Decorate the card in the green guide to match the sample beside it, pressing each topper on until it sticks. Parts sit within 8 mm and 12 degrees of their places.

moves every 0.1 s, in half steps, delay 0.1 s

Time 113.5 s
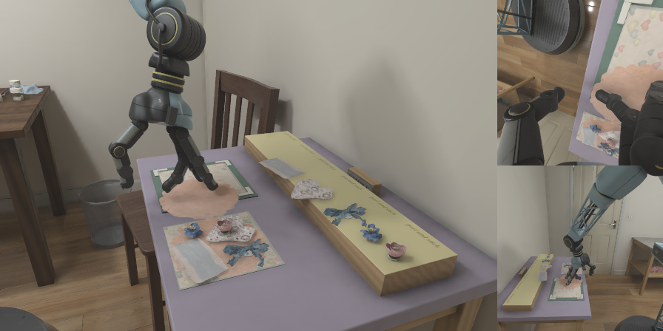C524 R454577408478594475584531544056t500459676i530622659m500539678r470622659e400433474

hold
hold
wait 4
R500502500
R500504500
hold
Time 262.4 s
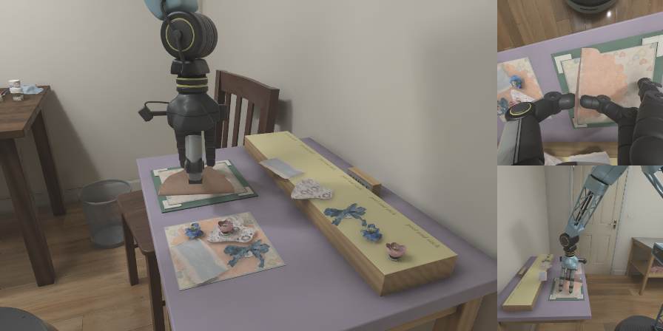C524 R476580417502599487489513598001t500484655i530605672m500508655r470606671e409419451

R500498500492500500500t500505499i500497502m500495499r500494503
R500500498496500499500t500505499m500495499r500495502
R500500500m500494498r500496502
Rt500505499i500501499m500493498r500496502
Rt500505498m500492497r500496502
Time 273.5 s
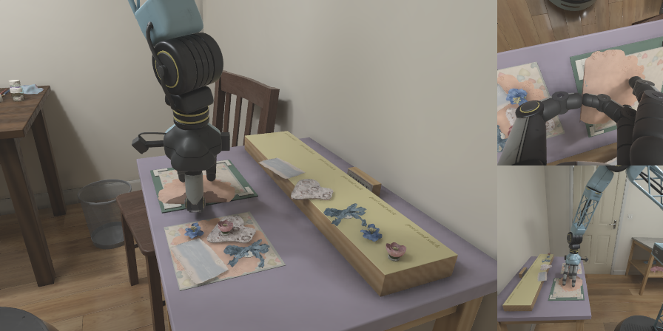C524 R477587406498599517489483598000t500493656i530595676m500511660r470595676e424419416

R500498508t500507494m500479487
R500496510m500481488
R498492511
R498490511498500500500m500483489
R498486511496500501500t500508495m500483490
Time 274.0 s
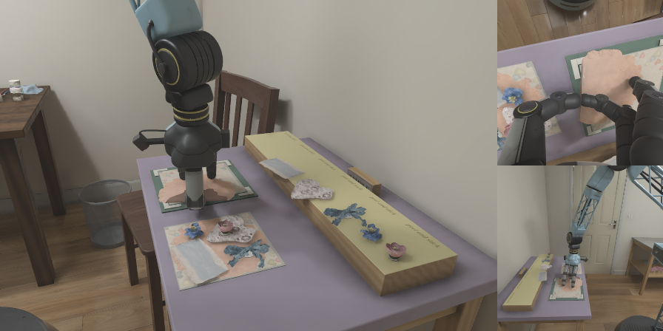C524 R477586407499599516489484598000t500490656i530595676m500508659r470595676e422418417

R498486513494500499500m500484490
R498490511
R498496509
hold
hold
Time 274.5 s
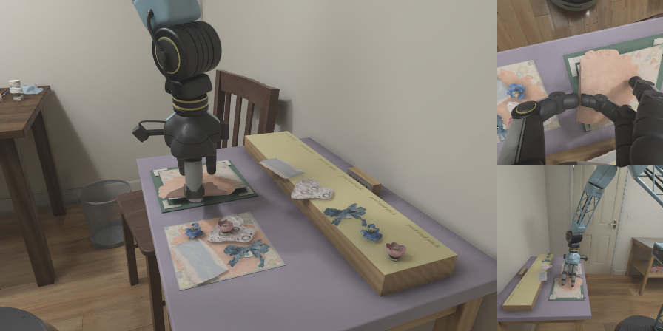C524 R477584408499599513489487599000t500488657i530595676m500507660r470595676e420416421

hold
R497502505494498501500
R496502503486498501500
R497502505482500500500
R497502505483500497500
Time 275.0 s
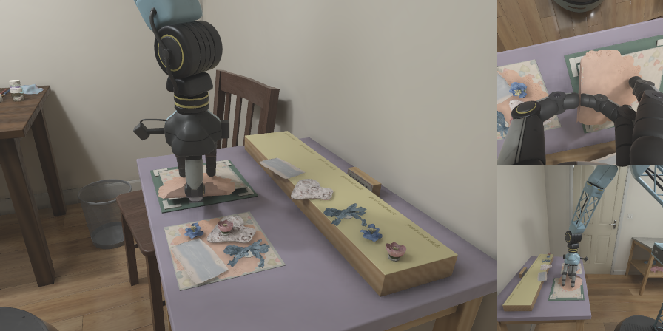C524 R477584408499600505489495599000t500488656i530595676m500507660r470595676e419417428

R497504505485500499500t500511494m500486491e486514562
R496504503485500499500
R498504502484500499500t500512493i500499501m500484490
R498506502485500499500
R498506502488500500500
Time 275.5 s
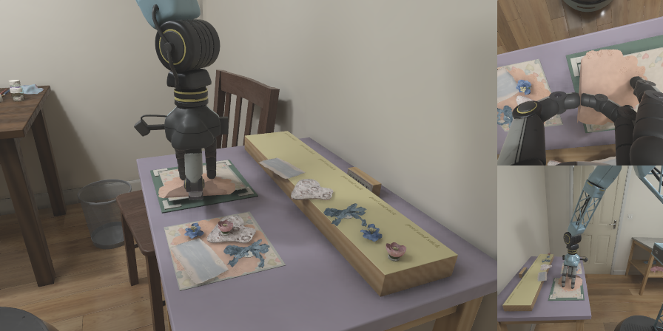C524 R477583408501600497489503599000t500489657i530596675m500507661r470597675e416419437

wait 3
R498508500
hold
hold
R496504503487500498500
R497502505484500499500
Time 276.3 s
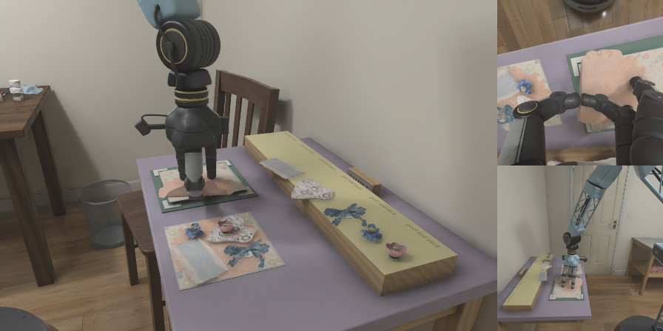C524 R477583408501600496489505599000t500490657i530596676m500508661r470597675e415419439

R497500507480500500500
R496500509480500500500
R496500509481500498500
R496500509481500498500
R496502511482500500500
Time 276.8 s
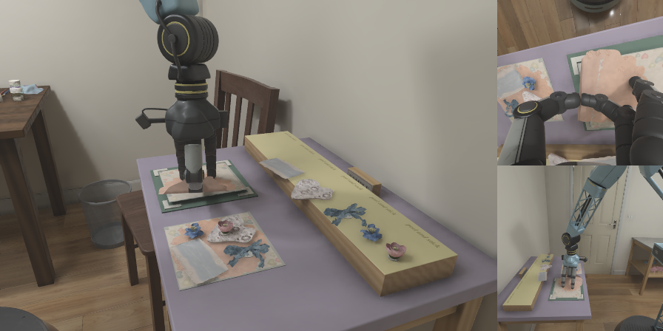C524 R477581410502599487489513599000t500490657i530594676m500508661r470595676e411420448

R496502511482500500500
R496506509
R497508507
hold
hold
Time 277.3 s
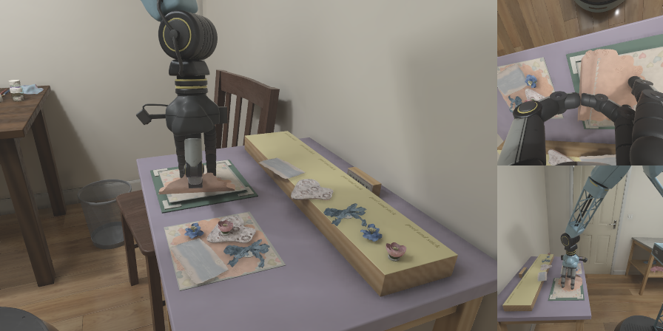C524 R477580411503599484489516598000t500490657i530594677m500508661r470594676e409421452

hold
R497506507488500500500
R496504511484500501500
R496504513484500501500
R496504513484500501500
R496504513486500501500
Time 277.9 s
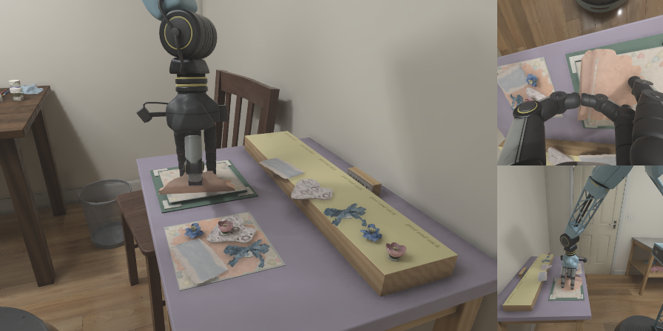C524 R477579412503598480489520597000t500490657i530594677m500508661r470593677e407422457

R495506515486500501500
R497506515
R496502509488500500500
R497502507
R498504511
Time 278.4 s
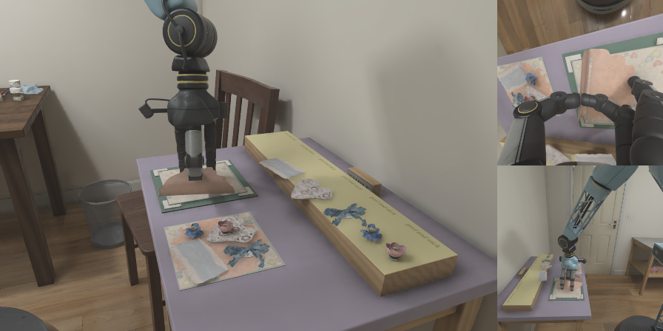C524 R476578415503597476489524596000t500490657i530593677m500508661r470594676e404425463

hold
R498506502
hold
hold
hold
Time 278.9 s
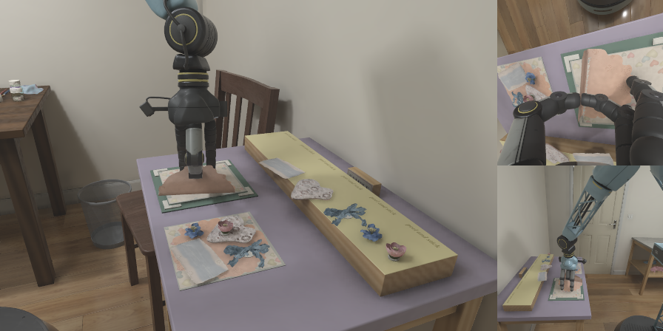C524 R476578416502597475489525596000t500490657i530591678m500508661r470594676e404425464

R497506505
R496506511491500498500
R497504515
R497502515t500510494m500481487e481520540
R498502511492500500500e481522540
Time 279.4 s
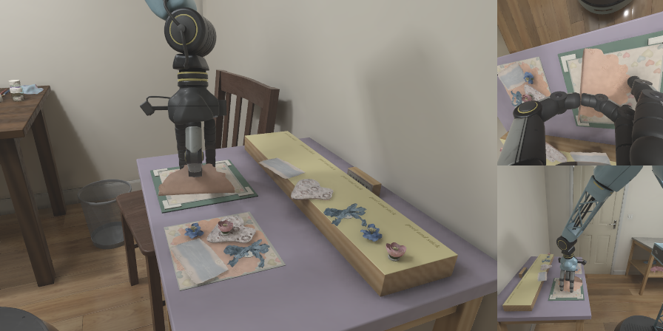C524 R476578418503596474489527596000t500490657i530593677m500508661r470594676e402426467

R498500511491500498500
R498500513487500498500
R498498511485500499500
R498496513484500499500
R498494509480500500500
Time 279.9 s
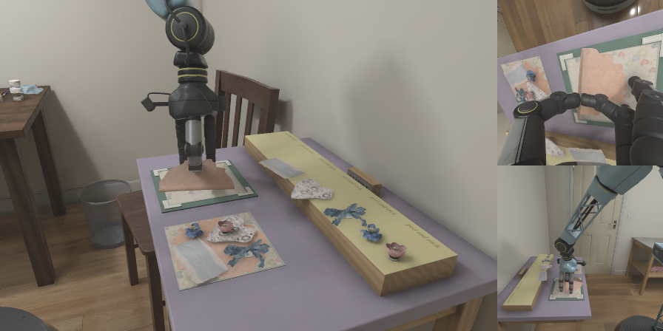C524 R475576421504594466490534594000t500490657i530594677m500508661r470592677e396430476

R498494509479500498500
R498496509481500498500
R499500504486500501500
hold
hold
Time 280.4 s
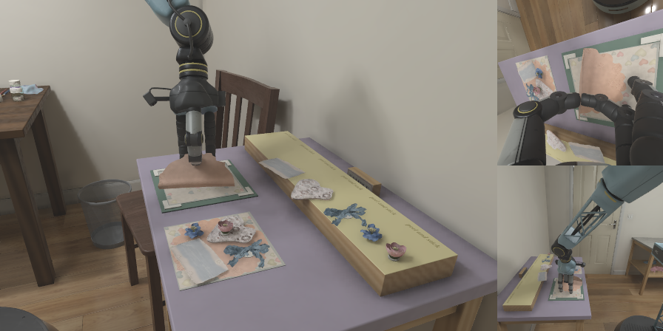C524 R475574422505590457490543590000t500490657i530593677m500508661r470594676e391436484

hold
hold
R498502502487500498500
R499498506479500498500
R498496511475500499500
R498496509475500499500e457570561
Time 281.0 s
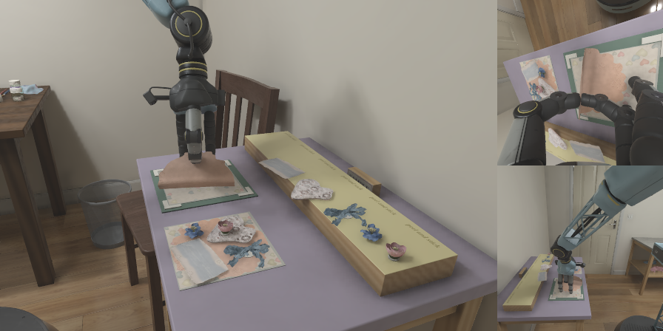C524 R475573423506587451490549587000t500490657i530593677m500508661r470594676e386441490

R498498509475500499500
R498498511473500499500
R500500508475500499500
R499502504477500498500
R500506500
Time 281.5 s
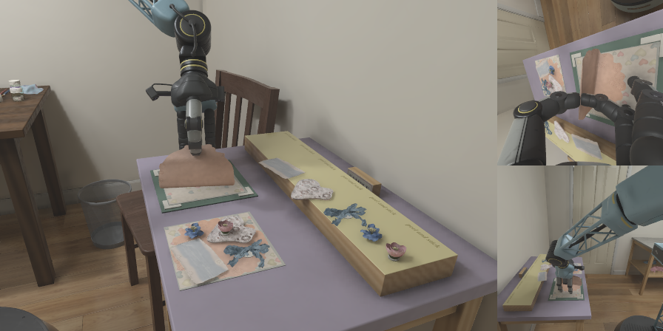C524 R475570426508579439491561579000t500490657i530592677m500508661r470593677e378451499

hold
hold
hold
hold
R500508498482502500500
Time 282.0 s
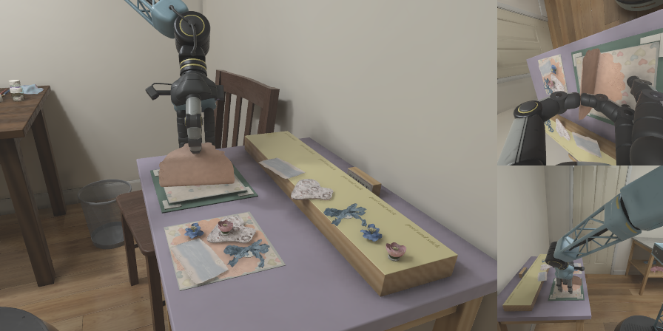C524 R475570427508578438491562578000t500490657i530592677m500508661r470592677e378452500

R500506502476502501500
R499506506473502499500
R501506504471502499500
R499504506471500499500
R499506504473500499500
